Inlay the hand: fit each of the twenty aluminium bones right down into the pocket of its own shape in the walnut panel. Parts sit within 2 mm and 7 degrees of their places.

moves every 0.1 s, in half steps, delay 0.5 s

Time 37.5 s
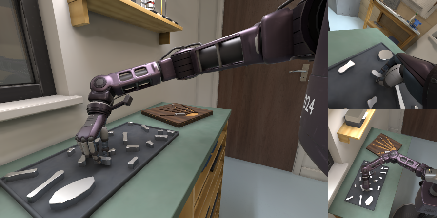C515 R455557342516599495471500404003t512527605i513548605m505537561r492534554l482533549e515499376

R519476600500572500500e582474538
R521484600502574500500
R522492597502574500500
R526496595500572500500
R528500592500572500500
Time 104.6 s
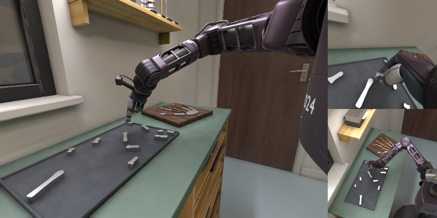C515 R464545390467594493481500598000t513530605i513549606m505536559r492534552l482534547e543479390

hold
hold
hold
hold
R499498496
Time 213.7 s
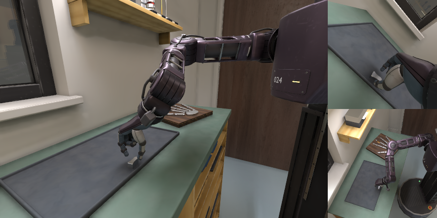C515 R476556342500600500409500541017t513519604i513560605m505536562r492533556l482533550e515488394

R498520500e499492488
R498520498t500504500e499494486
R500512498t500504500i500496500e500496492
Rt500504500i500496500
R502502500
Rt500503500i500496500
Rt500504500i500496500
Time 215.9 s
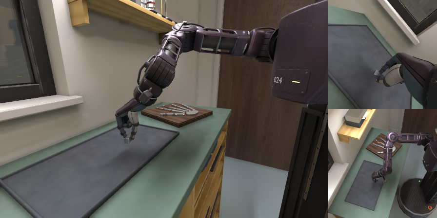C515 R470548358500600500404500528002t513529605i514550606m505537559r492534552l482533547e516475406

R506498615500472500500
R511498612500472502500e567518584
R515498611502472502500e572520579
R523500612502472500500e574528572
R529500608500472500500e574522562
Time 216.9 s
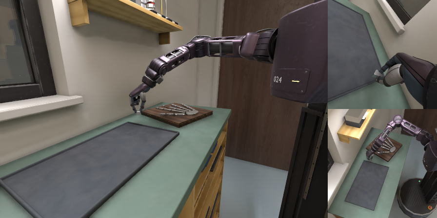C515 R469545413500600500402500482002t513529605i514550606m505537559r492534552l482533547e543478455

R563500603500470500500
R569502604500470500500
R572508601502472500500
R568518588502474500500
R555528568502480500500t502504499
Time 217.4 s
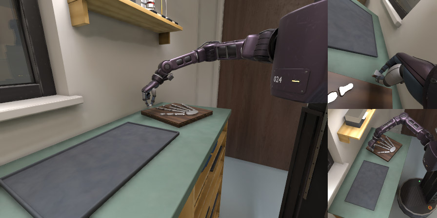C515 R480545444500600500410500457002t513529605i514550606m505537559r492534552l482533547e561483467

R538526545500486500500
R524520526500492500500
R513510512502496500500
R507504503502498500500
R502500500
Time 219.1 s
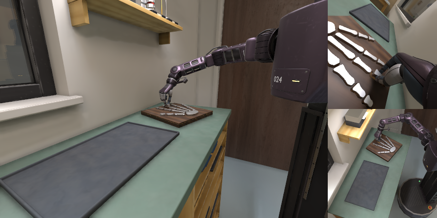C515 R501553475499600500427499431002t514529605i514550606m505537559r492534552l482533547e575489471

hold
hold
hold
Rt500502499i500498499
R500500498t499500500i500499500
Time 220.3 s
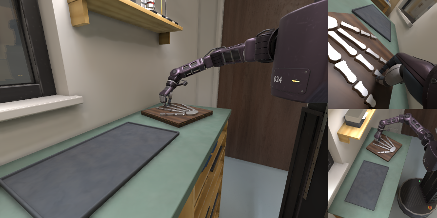C515 R501556475499600499429498430003t513528605i513550606m505537559r492534552l482533547e574489471

R502454498m500500502l500500501
R502466498m500500501r500500501l501500501
hold
hold
Rl500500501
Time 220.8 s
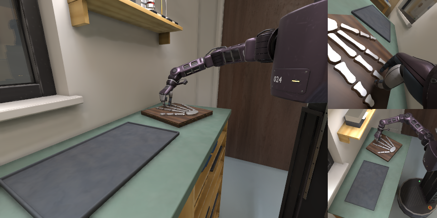C515 R501554475498600499429498430015t513520605i513558606m505537561r492534554l482533548e575489471

hold
R502488498t500490500i500511500
R505468497t500482500i500518500
R515446495
R527432494
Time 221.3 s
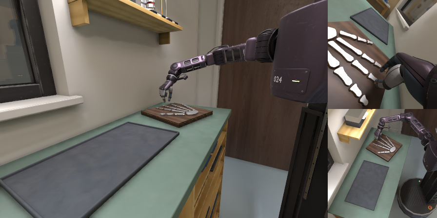C515 R501548475498600499429498430014t513521605i513558606m505537562r492534555l482533549e577488472

R540424494502500500500
R547420492502500498500
R549430492
R543452493
R532476495
R520492496
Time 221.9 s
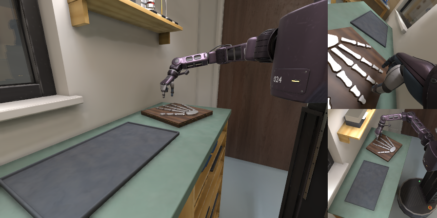C515 R504539475498600499429498430039t512504605i513575606m505537562r492534555l482533550e582487473

R509498496
hold
hold
hold
hold
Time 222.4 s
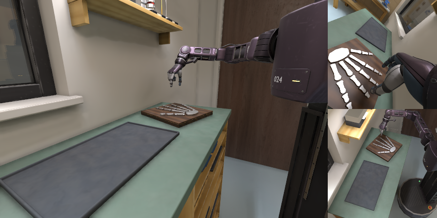C515 R515525474499600500429500430041t513503605i513575606m505537562r492534555l482533550e593487473

R502498498
hold
hold
hold
hold
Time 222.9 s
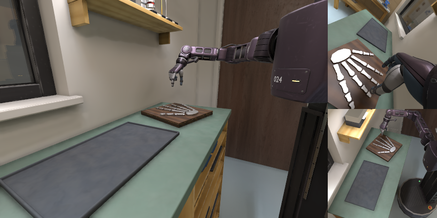C515 R516524473499600500429499430041t513503605i513575606m505537562r492534555l482533550e594487473

hold
hold
hold
hold
hold
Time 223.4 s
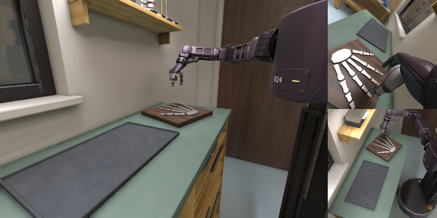C515 R516524473499600500429500430041t513503605i513575606m505537562r492534555l482533550e594487473

done
